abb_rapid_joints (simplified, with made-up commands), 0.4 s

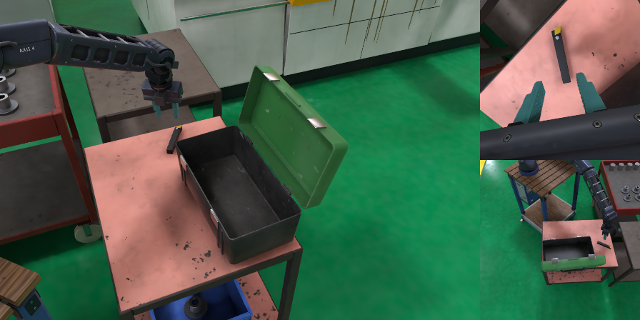R joints -94 71 -24 52 32 53 144, 224 923 761, -5 16 -99, 96 27 0, 47. Camera 833 8 1579, -26 68 -69, 92 38 2
MoveAbsJ [-94.3,71.1,-23.8,51.9,32.3,53.3,144.1], v10, fine, tool0;
g_MoveTo 46.7;

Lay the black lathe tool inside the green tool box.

MoveAbsJ [-93.7,74.3,-23.3,49.3,32.5,52.2,144.4], v100, fine, tool0;
